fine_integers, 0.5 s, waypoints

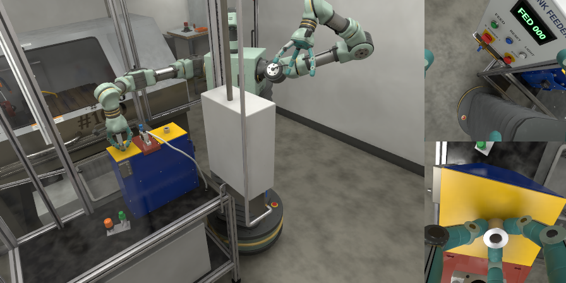R 642 -272 359, 1 0 -100, -70 -72 -1, 20, tips 0 -17 145, 16 9 145, -16 9 145. L 270 345 615, 55 -19 -81, 58 -61 54, 142, tips 0 82 147, 71 -41 147, -71 -41 147. Base. Camera 1364 586 1001, -73 -42 -53, -44 89 -9
64223,-27156,35893,-29055,11794,-186,2006,0,-1745,14502,1611,937,14522,-1562,898,14492,26986,34488,61548,24196,10823,6275,14210,0,8201,14657,7109,-4104,14653,-7106,-4102,14655,0,0,0

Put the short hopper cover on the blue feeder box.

64357,-27058,35530,-29138,11849,-139,0,0,-1077,14141,607,408,13971,-612,358,13938,26967,34415,61569,24207,10823,6276,14210,0,8202,14656,7110,-4105,14652,-7110,-4105,14652,-1,-4,-5
